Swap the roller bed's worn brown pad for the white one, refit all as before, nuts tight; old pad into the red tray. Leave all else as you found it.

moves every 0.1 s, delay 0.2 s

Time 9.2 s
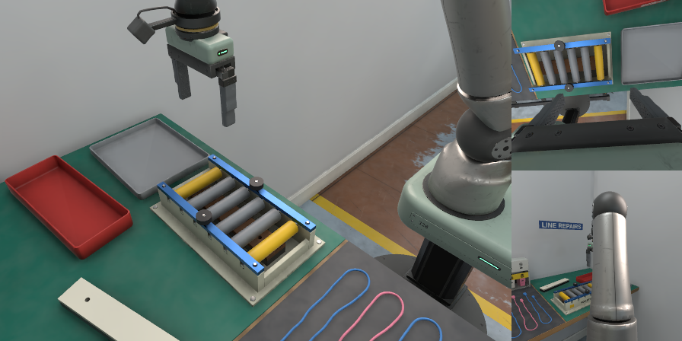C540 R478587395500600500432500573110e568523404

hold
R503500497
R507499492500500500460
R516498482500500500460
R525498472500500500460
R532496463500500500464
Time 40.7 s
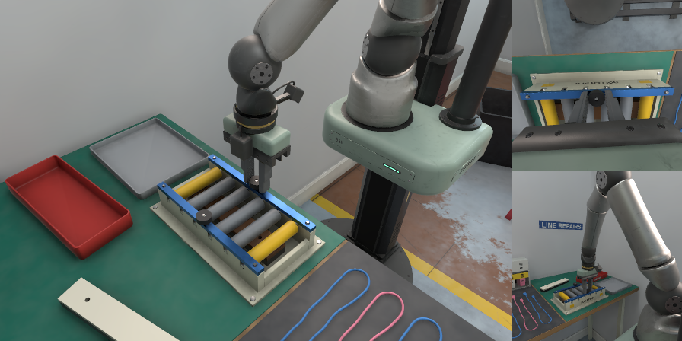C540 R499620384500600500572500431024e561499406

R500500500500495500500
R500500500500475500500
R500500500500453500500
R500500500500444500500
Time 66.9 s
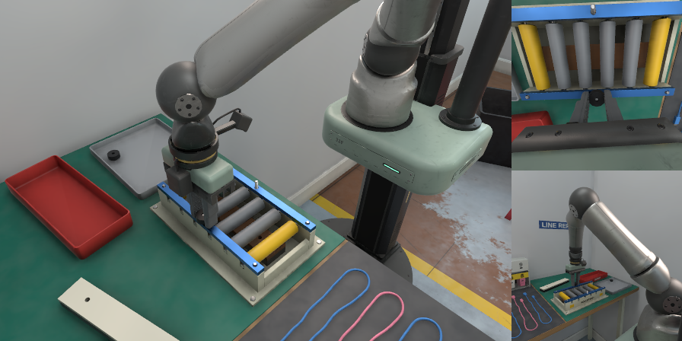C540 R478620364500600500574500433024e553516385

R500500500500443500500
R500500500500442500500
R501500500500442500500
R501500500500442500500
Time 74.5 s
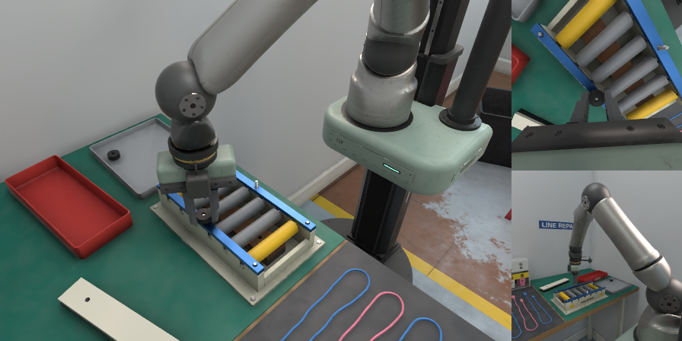C540 R478620364500600500593500537024e545510395

R501500500499442500500
R501500500499443500500
R501500500500442500500e491496511
R501500500500442500500
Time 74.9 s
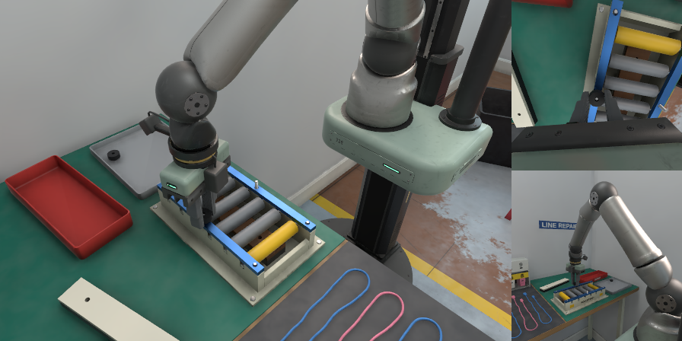C540 R477620364500600500530500595024e539507402

R501500500500442499500
R501500500500442499500
R501500500500443500500
R501500501500443500500
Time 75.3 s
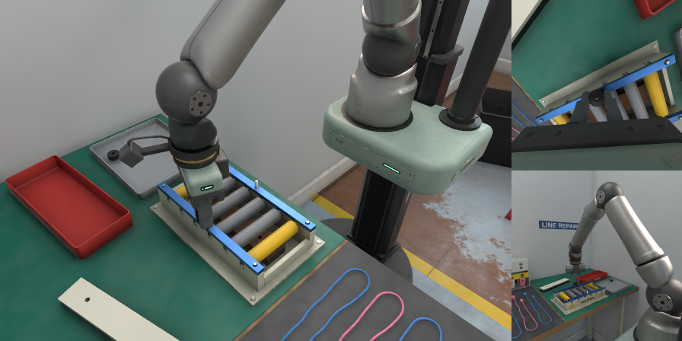C540 R477620363500600500444500583024e535506407

R501500501500442499500
R501500501500442499500
R501500501500442500500
R501500501500442500500
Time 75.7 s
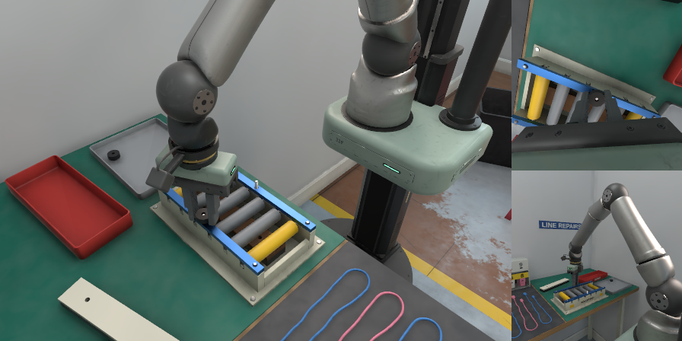C540 R478620363500600500400500508024e530506413

R501500501501442500500
R500500501501442500500
R500500501500443500500
R500500501500443500500
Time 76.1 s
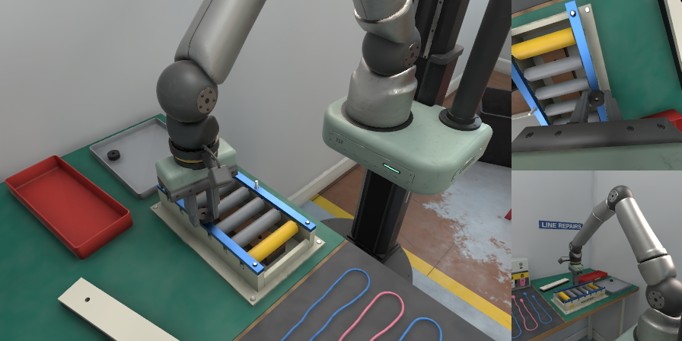C540 R478620363500600500431500427024e525506418

R500500500501442500500e491503509
R500500500500442500500
R500500500500442500500
R500500500500442500500
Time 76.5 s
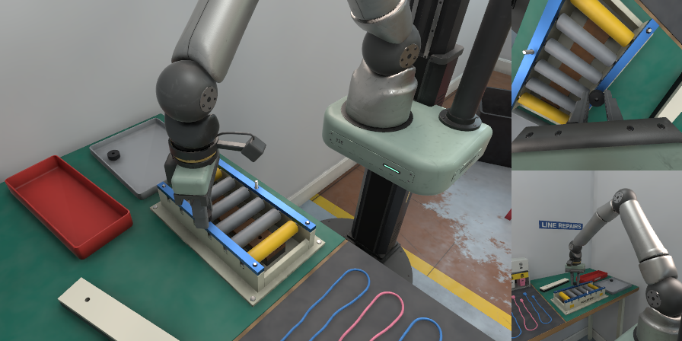C540 R478620364500600500513500401024e520507423

R500500500500448500500
R500499500500460500500e482507516
R500499500500468500500e476511521
R501500500500471499500e465522530
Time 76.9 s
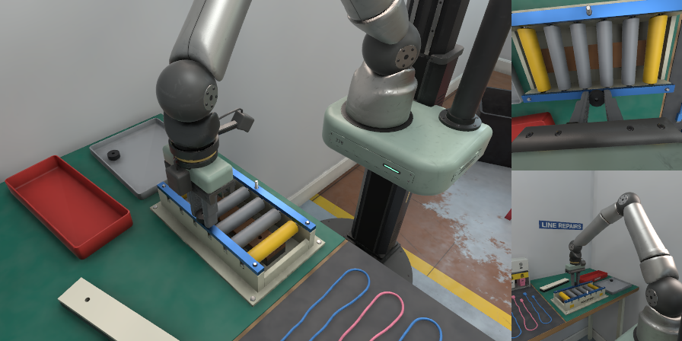C540 R478619364500600500582500443024e513510429

R500499500500477500500e463528532
R500498500499489500500
hold
hold
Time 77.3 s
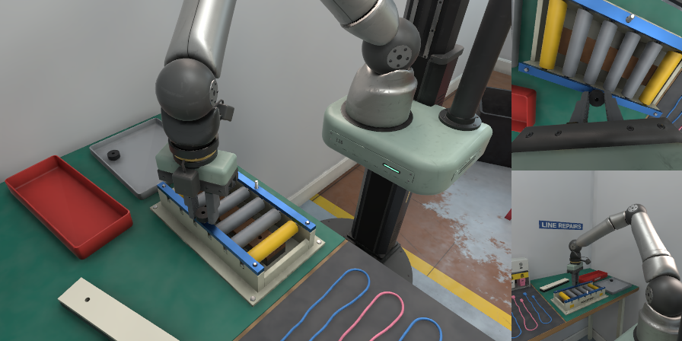C540 R478619364500600500594500467024e501518440

hold
R500493500e498502504
R500487500e498501507
R499487501500502500500e499500506
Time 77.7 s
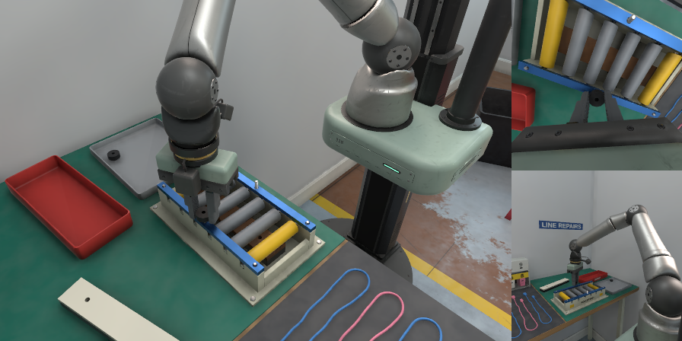C540 R478618363500600500594500467024e501518441

R497491503500506500500e498501507
R490496511500522500500e499500509
R482499519500538499500
R476500524500548499500
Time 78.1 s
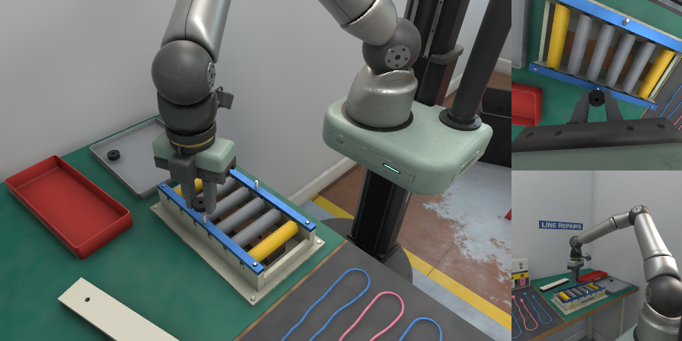C540 R476614366500600500588500452024e501518445

R474500526500553500500
R474500527501555501500e514487499
R474500527501556500500e512489498
R473501527500556500500
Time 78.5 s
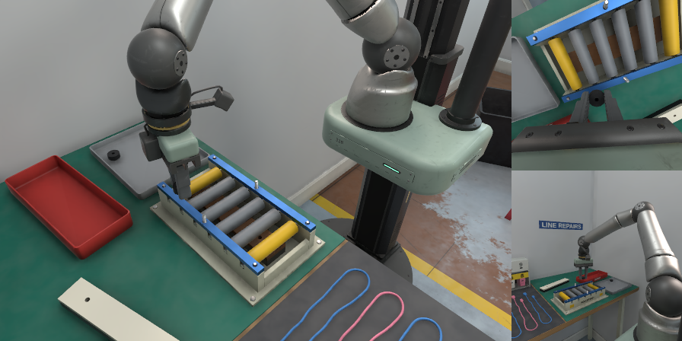C540 R465614377500600500527500404024e505513447

R473502528500555501500
R473505527500555501500
R474509527500556500500
R473513527500556500500
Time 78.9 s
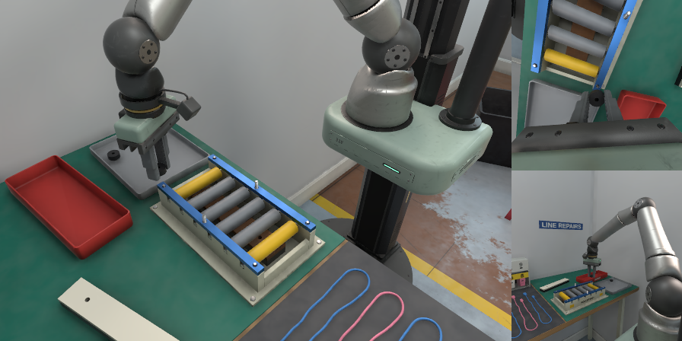C540 R453615390500600500445500417024e508511446

R473516527500556500500
R473518527500556500500
R474518527500555500500
R474516527500555500500
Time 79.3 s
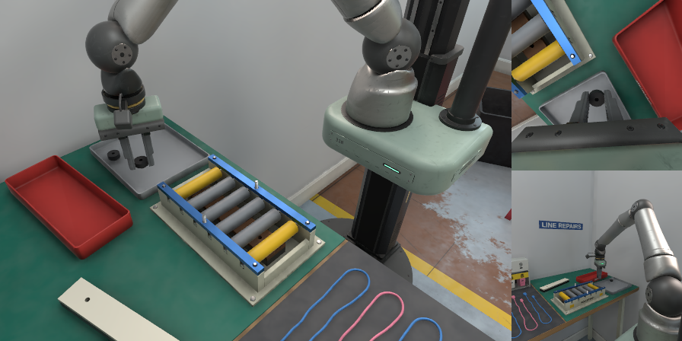C540 R439623404500600500400500500024e505514444

R474513526501554500500
R479508521501543500500
R486504514500530501500
R493502507500516501500
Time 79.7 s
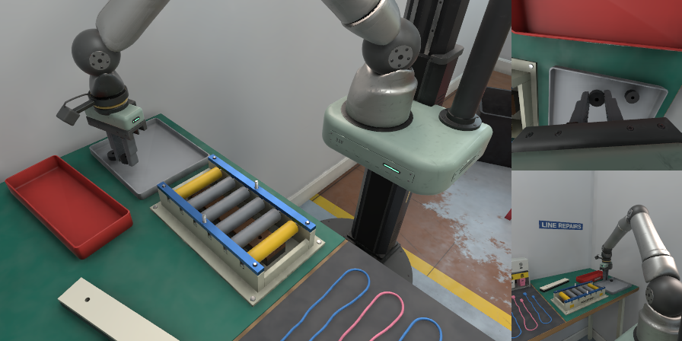C540 R430627413500600500422500562024e500519441

hold
R500500500
hold
R500501500
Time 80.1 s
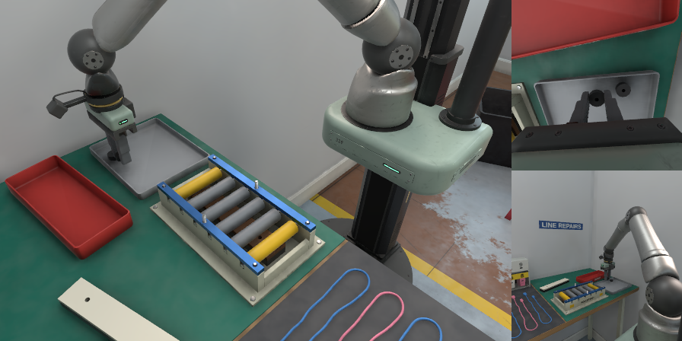C540 R428628415499600500431499573024e500519440

R500508500
R500514500500500499500
R500515500
R500511500
R501506500
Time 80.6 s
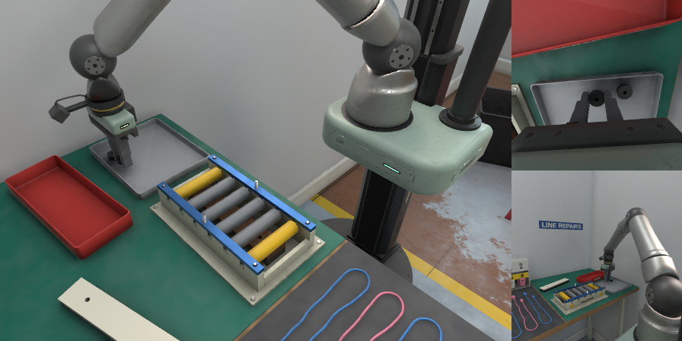C540 R428632415500600500431500573024e498522440

R500502500500500500510
hold
hold
hold
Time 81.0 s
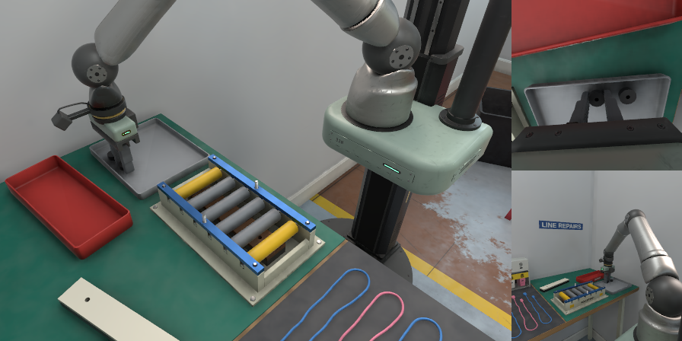C540 R429634415500600500431500573034e497523440

R500499500
R500493500
R501484500e506492506
R504472496500503501500
R509463491500509500490
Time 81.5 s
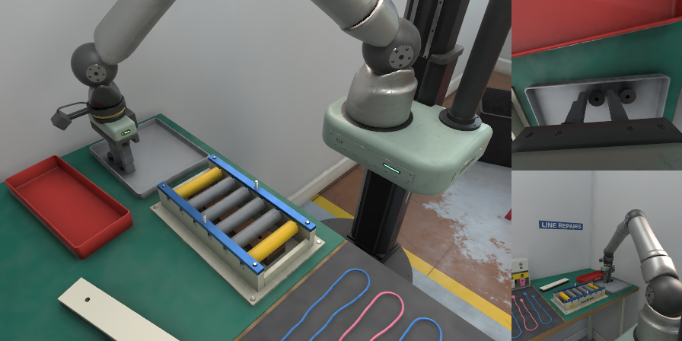C540 R429631415500600500431500573034e499521441

R520462479500518500500
R531469469500527500500
R539481460500534500500
R541492458500538499500
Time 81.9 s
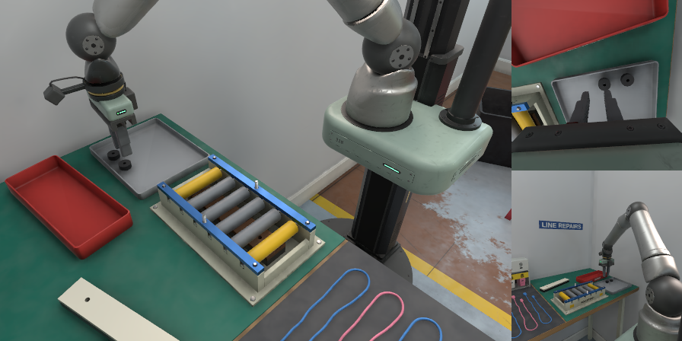C540 R435617408500600500448500585024e509511436

R542498457500538499500
R542500457500538500500
R542500457500539500500
R542500458500539500500
